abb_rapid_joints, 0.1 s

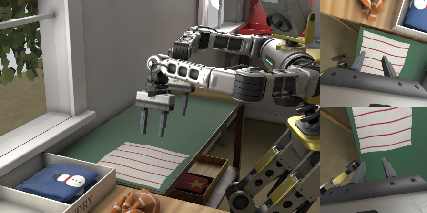R joints 98 4 -91 79 96 -77 11, 457 97 141, 10 22 -97, 90 -43 0, 48. L joints 99 40 -94 81 83 -96 104, 542 271 141, 11 22 -97, 90 -44 0, 48. Torso joints 297. Base. Camera 582 1523 678, -5 -94 -34, -100 5 1
T_ROB_R: MoveAbsJ [98.4,3.8,-90.9,79.2,95.9,-77.5,11.4], vmax, fine, tool0;
T_ROB_R: g_MoveTo 47.9;
T_ROB_L: MoveAbsJ [98.8,39.9,-93.9,80.5,82.6,-96.3,103.6], vmax, fine, tool0;
T_ROB_L: g_MoveTo 48.4;
Set_torso [297.3];
Set_base [0.0,0.0,0.0];

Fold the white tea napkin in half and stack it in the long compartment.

T_ROB_R: MoveAbsJ [96.3,1.4,-91.7,73.1,94.8,-76.5,8.4], vmax, fine, tool0;
T_ROB_R: g_MoveTo 46.3;
T_ROB_L: MoveAbsJ [96.6,36.9,-94.2,73.4,81.2,-93.7,99.1], vmax, fine, tool0;
T_ROB_L: g_MoveTo 46.1;
